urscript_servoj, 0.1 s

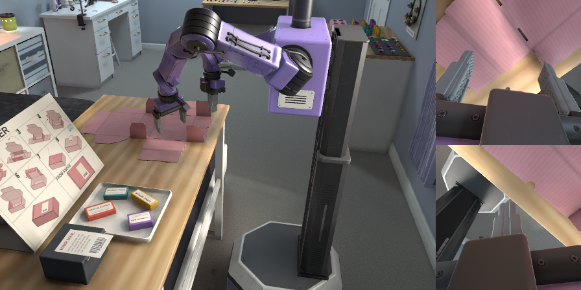R joints 60 38 107 126 -67 -120 71, 351 -62 107, -4 7 -100, 79 -61 -7, 0. L joints 125 26 36 108 -44 -40 15, 478 91 104, 6 -28 -96, -72 -68 16, 90. Torso joints 762. Base. Camera 90 1317 750, 15 -85 -50, -98 -18 1
servoj([1.0421, 0.6586, 1.8630, 2.1920, -1.1721, -2.0995, 1.2458]) # right
rq_move(255) # right
servoj([2.1817, 0.4473, 0.6309, 1.8921, -0.7630, -0.6949, 0.2598]) # left
rq_move(11) # left
set_torso([0.762])
set_base([0.000, 0.000, 0.0000])

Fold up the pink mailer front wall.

servoj([1.0698, 0.4308, 1.8071, 2.0644, -1.1760, -2.1786, 1.0667]) # right
rq_move(254) # right
servoj([1.9885, 0.5712, 0.7486, 1.7828, -0.8467, -0.7583, -0.2059]) # left
rq_move(0) # left
set_base([0.000, 0.000, -0.0001])
